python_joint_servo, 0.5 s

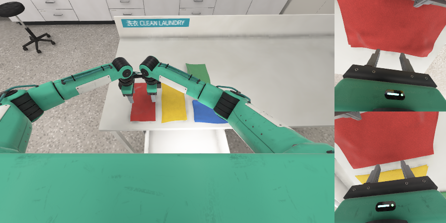R joints 54 1 -69 70 49 -94 -31, 598 77 848, 0 0 -100, 100 2 0, 60. L joints 58 38 -77 92 64 -84 -36, 589 199 848, 0 1 -100, -100 -2 0, 58. Torso joints 719. Base. Head 0 60. Camera 123 2 1492, 49 0 -87, 0 -100 0
right.servo_j([0.939, 0.014, -1.196, 1.214, 0.852, -1.636, -0.537])
right.gripper.move(0.060)
left.servo_j([1.011, 0.657, -1.346, 1.609, 1.123, -1.466, -0.624])
left.gripper.move(0.058)
torso.move(0.719)
base.move(0.000, 0.000, 0.000)
head.move(0.001, 1.049)

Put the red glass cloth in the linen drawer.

right.servo_j([0.912, -0.006, -1.215, 1.170, 0.829, -1.591, -0.544])
left.servo_j([0.980, 0.638, -1.358, 1.575, 1.095, -1.430, -0.629])
head.move(0.001, 1.046)
